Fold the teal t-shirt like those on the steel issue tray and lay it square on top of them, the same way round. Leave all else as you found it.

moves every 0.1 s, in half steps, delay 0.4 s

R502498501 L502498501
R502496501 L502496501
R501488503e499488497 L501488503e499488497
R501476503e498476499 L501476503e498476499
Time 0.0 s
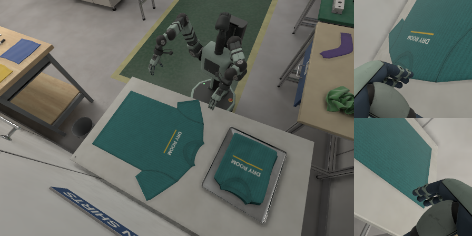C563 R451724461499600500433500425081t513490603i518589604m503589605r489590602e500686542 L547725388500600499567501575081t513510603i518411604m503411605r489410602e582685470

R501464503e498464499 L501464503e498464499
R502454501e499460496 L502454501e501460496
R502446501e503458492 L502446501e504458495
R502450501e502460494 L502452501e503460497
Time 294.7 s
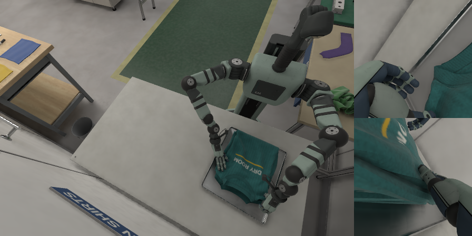C563 R549758307505596473516473405025t547587563i522620582m504628587r486622582e507685395 L596743246508599514549483586040t513487605i517434605m503435605r490434602e653671306

R506434506504506501500i500501498m500503496e506460502 L517444519500502500500
R511434506506506500500 L520448526500504500500
R514440509511510498500m500502498 L527454539502504501500
R512446513515516499500i500501499 L530462547503504499500e547474506
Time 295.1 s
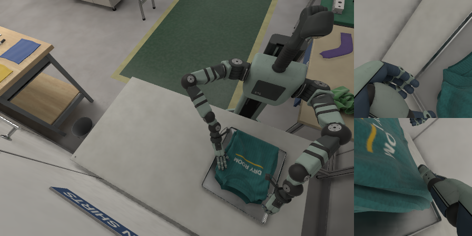C563 R550751307504597476515476404023t547587563i523621582m503625590r486622582e507681396 L597735247509598515549483585040t513487605i517434605m503435605r490434602e653667307

R516448516517520500500i500502498 L533464550
R516450516518520498500i500501498 L533464550503504499500
R516450516516520497500i500502498 L533464550503504499500
R515450518516520497500i500500499 L533466552503504499500
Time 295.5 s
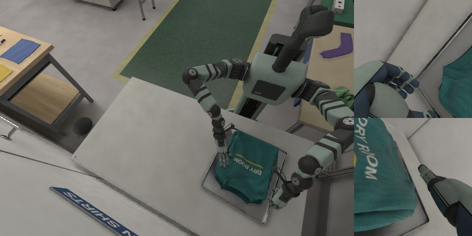C563 R552737309503599483506483402024t547587563i522620583m503629586r486622582e510669395 L603724254510598515552482584040t513487605i517434605m503435605r490434602e663657309

R515450518517520500500i500499500 L533466552503504499500
R515450518517518500500i500499501 L533466552503504497500
R515450518516518497500 L533464550503504497500
R515450518516520497500 L532464549
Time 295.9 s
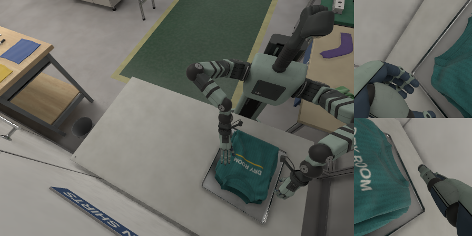C563 R555726313503600495491495401025t547587563i522621580m503629586r486622582e516657392 L610716265511598516554481582040t513487605i517434605m503435605r490434602e675651312

R513452517516520497500e532470488 L530466549503502499500
R513452517516518497500 L528470546503504499500
R513456517516516497500e538464494 L524474540503504499500
R514458515515514499500e544458501 L520478534503502499500e517484519
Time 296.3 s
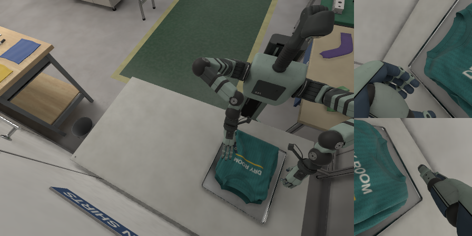C563 R557717316505600505479506403025t547587563i522620581m503629586r486622582e522650391 L616710274513598517556479580040t513487605i517434605m503435605r490434602e682648315

R511466512511512500500e540466501 L516480527503502499500
R507474511509510499500e529476502 L514484522
R504482508506508500500e521482501 L507490515
R501488504e516488502 L503494510
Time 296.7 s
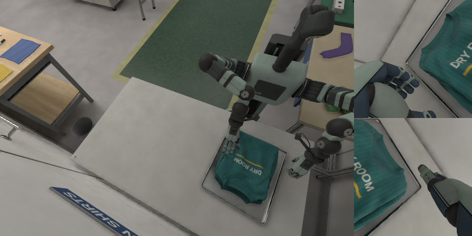C563 R561707320508598516466518408025t547587563i522620581m503629586r486622582e529642390 L622704283513597518557477579040t513487605i517434605m503435605r490434602e689645320

Re508494501
R501498504501500498500 L501498504
R501500504
R499500502500500500500
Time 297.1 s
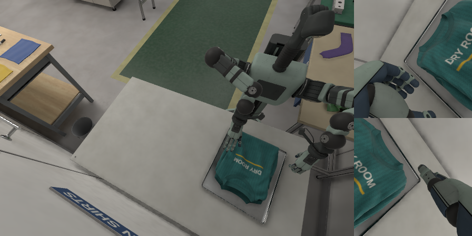C563 R562701321510597521460523412025t547587563i522620581m503629586r486622582e537635391 L625701287514597519558476578040t513487605i517434605m503435605r490434602e693643323

R499500502
hold
R499500504 L499498502
R498500506 L497496503
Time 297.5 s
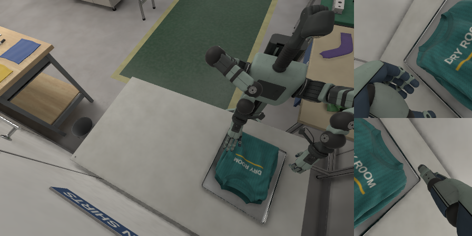C563 R562701322510597522460524412025t547587563i522620581m503629586r486622582e537635391 L625701288514597519558476578040t513487605i517434605m503435605r490434602e693642323

hold
hold
hold
L501500503
Lt513495500i501491500m500496501r500499500
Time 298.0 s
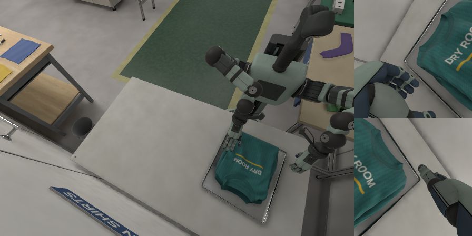C563 R562702322510597522460524412025t547587563i522620581m503629586r486622582e537635392 L624701287514597519558476578040t513487605i517434605m503435605r490434602e693642323

Lt534476494i502473496m500483502r499490501
Lt544458481i504456484m500463498r498470497
Lt531445467i504460480m500451487r497454487
Lt504447462i503473482m500460483r497461483
Lt487463474r498479487
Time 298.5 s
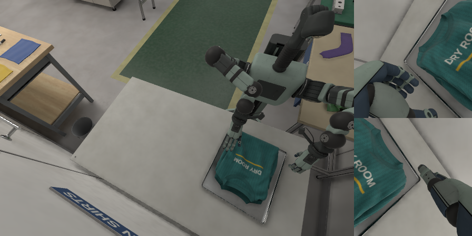C563 R562702322510597522460524412025t547587563i522620581m503629586r486622582e537635392 L625701287514597519558476578042t520485605i518429605m503432606r489433602e693642323

Lt490483487i501494494m500491493r499492493
Lt494494495i500498497m501493494r499494494
R499500502 Lt496498500m501495495
R500500500 Lr500496496
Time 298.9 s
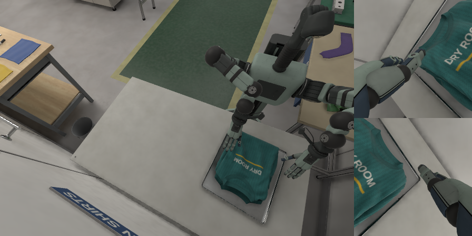C563 R562702322510597522460524412025t547587563i522620581m503629586r486622582e537635392 L625701287514597519558476578027t555419566i522382584m503378592r486385588e693642323

R503502499 L499500502501498503500t497499501
R505504498497498501500 L498504499502496507500m500501500
R506508494496496501500 L497508497502494511500m500501500
R510510489496494501500 L496510494503492516500m500497496
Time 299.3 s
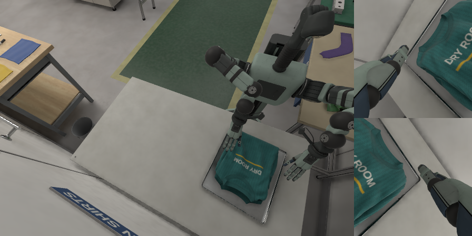C563 R562702322510597522460524412025t547587563i522620581m503629586r486622582e537635392 L625701288514597519558476578025t549413562i522380581m504372587r485380583e693642323

R511512487493494502500 L496512494504490518500t501500500
R512516483491494501500 L496514492505488521500
R515520482491492501500 L494514492507486524500
R516522478490490503500 L494516492507486524500
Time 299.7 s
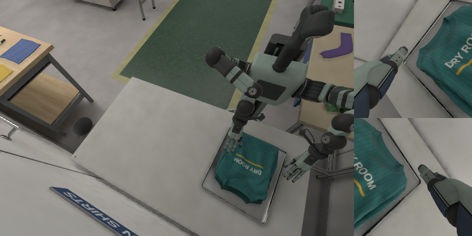C563 R563703320509597520461522411025t547587563i522620581m503629586r486622582e537636391 L624702287507597521556479580022t547413563i522380581m504376592r485378581e695644322

R517522476490490503500 L494516492505486523500t499499500
R519522477490490503500 L494516492505486523500
R517522476489490502500 L492516493507486524500
R517522476489490500500 L492516493507486524500
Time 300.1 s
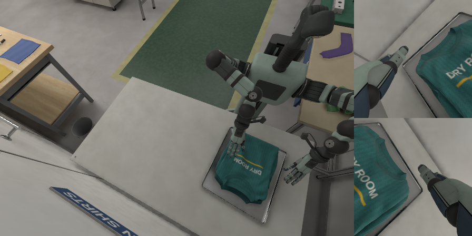C563 R566708315506599514467515407025t547587563i522620581m503629586r486622582e537638387 L622706284487596526551484584024t548413563i522380581m504374589r485378581e702652320

R516522478489490500500 L492516493505486523500
R516522478489490502500 L494516494505486523500
R517524476489490502500 L494516494505486523500
R517524476490490503500 L494516494507486524500
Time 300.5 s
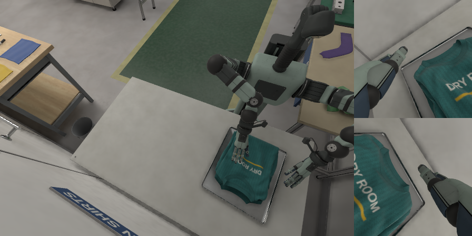C563 R570712310504600508473509404025t547587563i522620581m503629586r486622582e538640383 L620709282470591528545488588023t547413562i522380581m504374589r485378581e707657319

R517522476490490503500 L494518494507488524500
R519522477489490500500 L492518493505486523500
R518524479489490500500 L492516493505486523500
R516522478489492502500 L494516494505486523500
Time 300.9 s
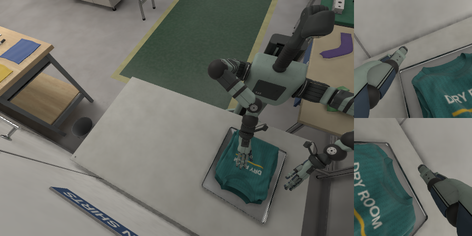C563 R574718303502600500482500402025t547587563i522620581m503629586r486622582e539643378 L618713280450582527536491593023t547413562i522380581m504374589r485378581e713667319

R517522476489490502500 L494518494507486524500
R517522476491490501500 L494518494507486524500
R516524478491490501500 L492518493505486523500
R518524479489490502500e502530477 L492518493505486523500
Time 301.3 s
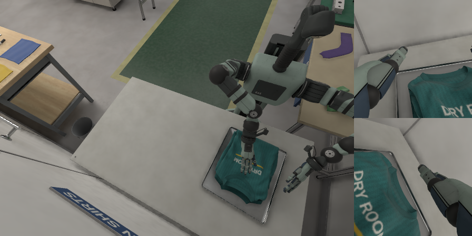C563 R578723297500600492489492401025t547587563i522620581m503629586r486622582e541647373 L616717277434571525528493596023t547413562i522380581m504374589r485378581e717673320

R518524479489492502500 L491518495507486524500
R519524481491494501500 L491518495507486524500
R520526484494498500500 L491518495505486523500
R522526485492500499500 L492518493504486525500
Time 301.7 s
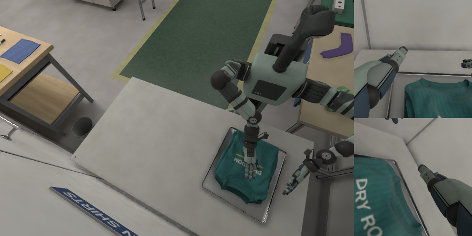C563 R582728292500599486496486401025t547587563i522620581m503629586r486622582e542650370 L614721275422559521520493598023t547413562i522380581m504374589r485378581e719678320

R522526485492500499500 L492518493506488525500
R522524485494500500500 L491524495507488524500
R524526487494500500500 L491530497505488523500
R521526488494500500500 L492544497504490525500
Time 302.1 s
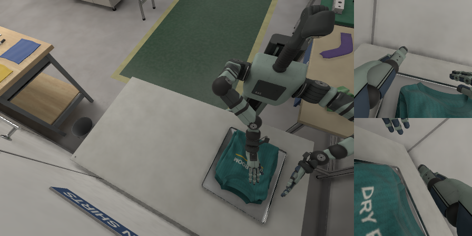C563 R587735286500598479499479402025t547587563i522620581m503629586r486622582e545657364 L612725273410541513511491599023t547413562i522380581m504374589r485378581e719684320

R521522488494500500500 L494558498503492527500
R519520490494500500500 L493560502503494527500
R515516493496500501500 L492552504503496522500
R511512493496500501500 L484536509501498515500
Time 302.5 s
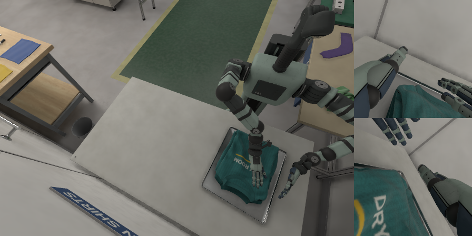C563 R592740283500597475499475403025t547587563i522620581m503629586r486622582e549662360 L610732271403524507504488599023t547413562i522380581m504374589r485378581e716690317

R508508496 L479520512e476530490
R506506500 L481508510499498502500
R504502501498500499500 L486502510
R500500500
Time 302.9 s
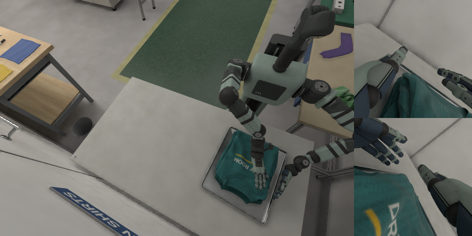C563 R595744280499596472499472404025t547587563i522620581m503629586r486622582e552665357 L608742271401509505504486599023t547413562i522380581m504374589r485378581e711698313

hold
hold
hold
hold
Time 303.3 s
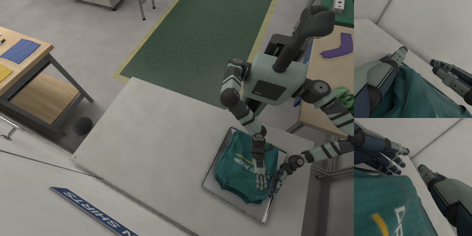C563 R597745279500596471499471404025t547587563i522620581m503629586r486622582e554666356 L605744273400507504503486599023t547413562i522380581m504374589r485378581e707702312

hold
R499496504
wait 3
R499506502
R499516502
R499530504
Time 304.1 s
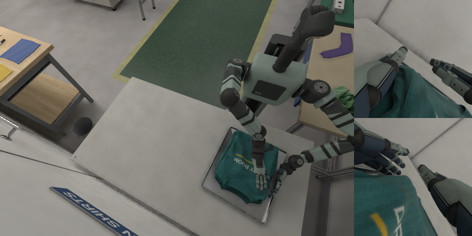C563 R596745279500596471499471404025t547587563i522620581m503629586r486622582e553666356 L605744273400508504503486599023t547413562i522380581m504374589r485378581e707702312

R499542504
R499550502
R501548503
R499534504
R499520504
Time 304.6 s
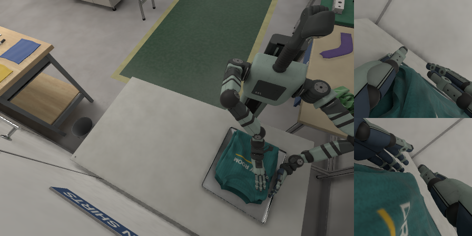C563 R596749279500596471499471404025t547587563i522620581m503629586r486622582e554669355 L605744273400508504503486599023t547413562i522380581m504374589r485378581e707702312

R499510504
R499502502
R499496502m501499501 L499500502
R499488502
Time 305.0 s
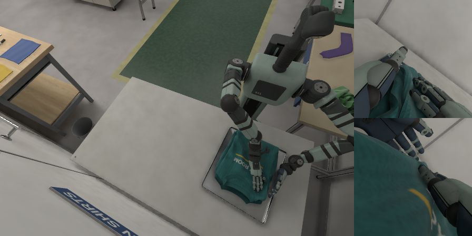C563 R596759279500596471499471404025t547587563i522620581m503629585r486622582e555675353 L605744273400508504503486599023t547413562i522380581m504374589r485378581e707702312

R499476502e495492502
R501464503e492486506 L499498504
R499454504
R501450504
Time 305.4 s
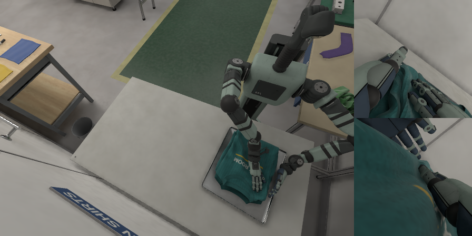C563 R596759279500596470499470404025t547587563i522621581m503629585r486622582e555675353 L605744273400508504503486599023t547413562i522380581m504374589r485378581e707702312

R505454510
R510466520
R517478531
R522488541
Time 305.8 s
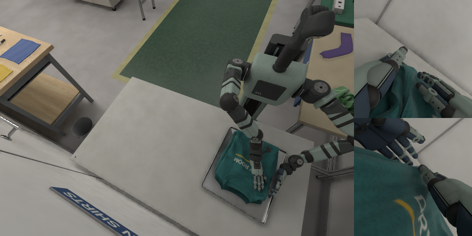C563 R596751279500596471499471404025t547587563i522620581m504629586r486622582e553670355 L605744273400508504503486599023t547413562i522380581m504374589r485378581e707702312

R524494547
R525498545
R527502545
R525506543
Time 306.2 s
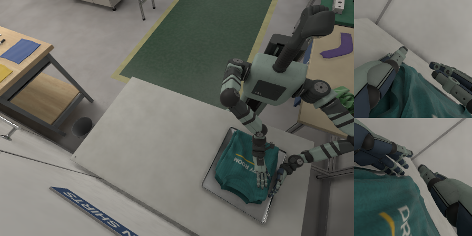C563 R598745283500596471499471404025t547587563i522620581m504629586r486622582e554666356 L605744273400508504503486599023t547413562i522380581m504374589r485378581e707702312

R520516534
R514526526
R507538515e507532487
R500546506
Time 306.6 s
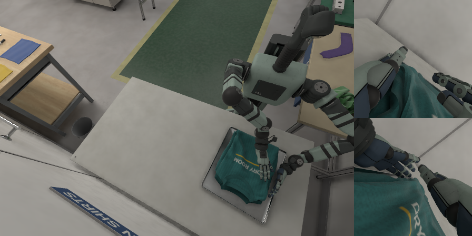C563 R604745292500596470499470404025t547587563i522620581m504629586r486622582e556664356 L605744273400508504503486599023t547413562i522380581m504374589r485378581e707702312

R497544501
R499536502
R499526504
R501516504
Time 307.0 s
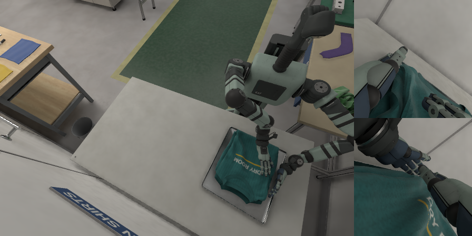C563 R608752298500596471499471404025t547587563i522620581m504629586r486622582e560669354 L605744273400508504503486599023t547413562i522380581m504374589r485378581e707702312

hold
Rm499500501
R499494502
R499484502r499500501
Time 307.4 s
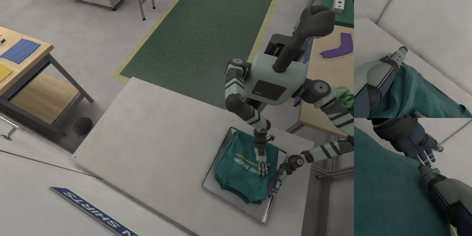C563 R607759298500596470499470404025t547587563i522621581m504629585r486622582e560673352 L605744273400508504503486599023t547413562i522380581m504374589r485378581e707702312

R499466504m500498501
R499450504i500499501m500499500
R492442506
R478444507r500501499
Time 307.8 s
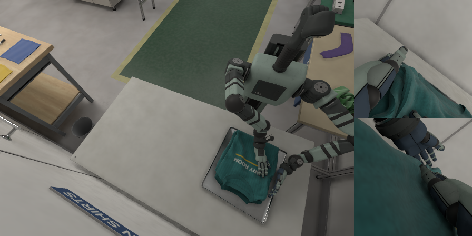C563 R608759297500595470499470405026t547587563i523621580m504630585r486622581e560673352 L605744273400508504503486599023t547413562i522380581m504374589r485378581e707702312

R458458511
R440476513e439482528
R436486514r500501499e438492527
R444490514e446490528
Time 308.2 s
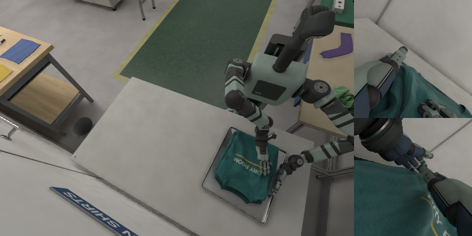C563 R606749298500596470499470404024t547587563i522620582m503628586r485622582e557664356 L605744273400507504503486599023t547413562i522380581m504374589r485378581e707702312

R462492512e463494521
R478494507
R489496502
hold
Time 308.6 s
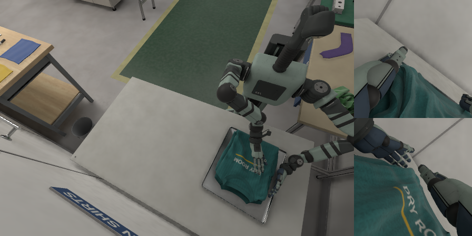C563 R596744300500596471499471404024t547587563i522620582m503628585r485623581e548661361 L605744273400508504503486599023t547413562i522380581m504374589r485378581e707702312

hold
hold
R495500502500502500500 L502496501
R489500502500504500500 L507496498
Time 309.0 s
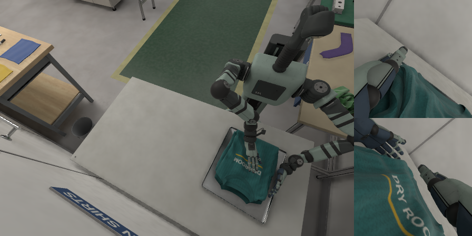C563 R590743301500596471499471404024t547587563i522620582m503628585r485623580e542660364 L605744273400508504503486599023t547413562i522380581m504374589r485378581e707702312

R479502499500508500500 L514494496
R470504496500512500500 L517490495
R462506493502516501500 L518486496497504497500
R458508494503518499500 L518482498496506492500
R465516496503516499500 L515476501494508487500
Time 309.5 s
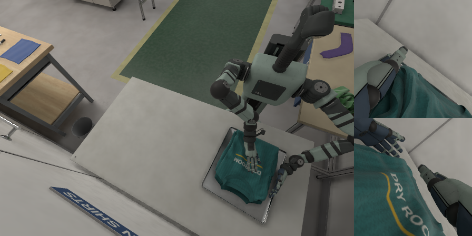C563 R588743301499596471497471404024t547587563i522620582m503628585r485623580e542660364 L606744272400508504503486599023t547413562i522380581m504374589r485378581e708701312

R475526498500510500500 L511470506493510485500
R487538500 L509466510491512482500
R495548502500502500500 L509466510492514480500
R499546502 L508466507490514480500
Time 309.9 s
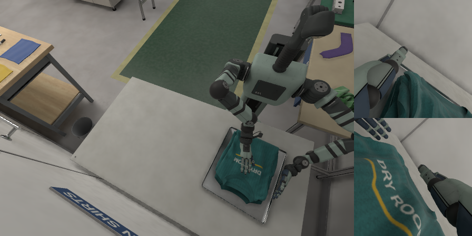C563 R580745299496596473486472405024t547587563i522620582m503628585r485623580e541662364 L610741271401511507506488599023t547413562i522380581m504374589r485378581e713697315

R499540502 L508466507490514480500
R499528502 L507470511490514481500
R499516504 L509478512488514481500
R501506504 L508490513485512482500
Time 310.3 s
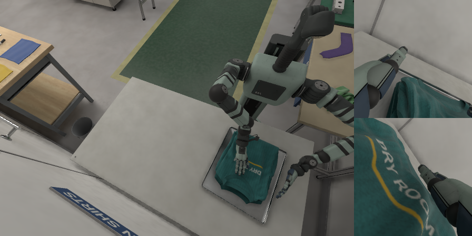C563 R578754299495596473482473405024t547587563i522620582m503628585r485623580e541668361 L612735273404525515513493599023t547413562i522380581m504374589r485378581e718691318

R501500503e496508499 L508498513484512484500
R499494502 L507502515484512484500
R499488502i500501500 L505502515484512484500
R499474502 L507502515483512483500
